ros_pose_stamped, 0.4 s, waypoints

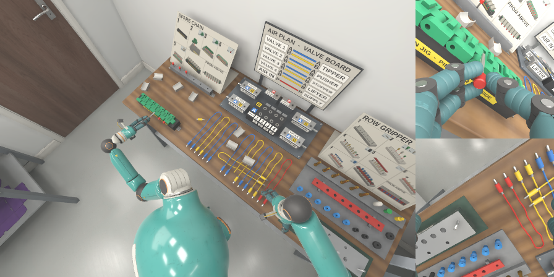R 372 11 1088, 0 0 -100, 0 100 0, 126, tips 0 -75 146, 12 74 147, -12 74 147. L -18 661 941, 88 43 -21, 46 -61 65, 1, tips 0 8 145, 12 -10 147, -12 -9 146. Base. Camera 171 66 1905, 8 36 -93, 93 -35 -6
right_pose: {position: {x: 0.3719, y: 0.0109, z: 1.0877}, orientation: {x: 0.001, y: 1.000, z: 0.001, w: 0.000}}
right_gripper: {position: 0.1261}
right_thumb: {thumb_x: 0.0000, thumb_y: -0.0749, thumb_z: 0.1456}
right_index: {index_x: 0.0115, index_y: 0.0736, index_z: 0.1467}
right_middle: {middle_x: -0.0115, middle_y: 0.0736, middle_z: 0.1467}
left_pose: {position: {x: -0.0181, y: 0.6612, z: 0.9415}, orientation: {x: 0.648, y: 0.433, z: 0.621, w: 0.084}}
left_gripper: {position: 0.0007}
left_thumb: {thumb_x: 0.0000, thumb_y: 0.0085, thumb_z: 0.1453}
left_index: {index_x: 0.0115, index_y: -0.0096, index_z: 0.1468}
left_middle: {middle_x: -0.0115, middle_y: -0.0091, middle_z: 0.1464}
base: {forward: 0.0000, left: 0.0000, turn_left: 0.000}

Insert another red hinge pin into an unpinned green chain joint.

right_pose: {position: {x: 0.3719, y: 0.0108, z: 1.0876}, orientation: {x: 0.001, y: 1.000, z: 0.000, w: 0.000}}
left_pose: {position: {x: -0.0358, y: 0.6510, z: 0.9068}, orientation: {x: 0.673, y: 0.354, z: 0.648, w: 0.036}}
left_gripper: {position: 0.0000}
left_thumb: {thumb_x: 0.0000, thumb_y: 0.0024, thumb_z: 0.1423}
left_index: {index_x: 0.0115, index_y: -0.0030, index_z: 0.1439}
left_middle: {middle_x: -0.0115, middle_y: -0.0044, middle_z: 0.1446}
base: {forward: 0.0001, left: 0.0003, turn_left: 0.000}
